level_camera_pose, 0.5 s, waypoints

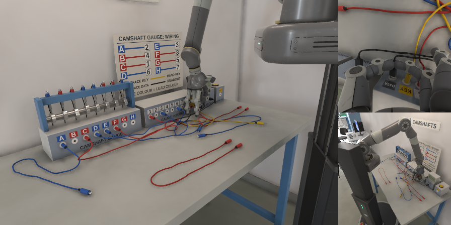R 163 353 1150, 22 97 13, -65 25 -72, 0, tips 0 -13 159, 30 94 176, 0 7 161, -30 95 176. Base. Camera 1255, -1 33 95, 100 4 0
R541588538522597513435525428000t500500500i500500500m500500500r500500500 B500500500

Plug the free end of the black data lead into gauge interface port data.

R539589538515597520435525428000t500509494m500487492
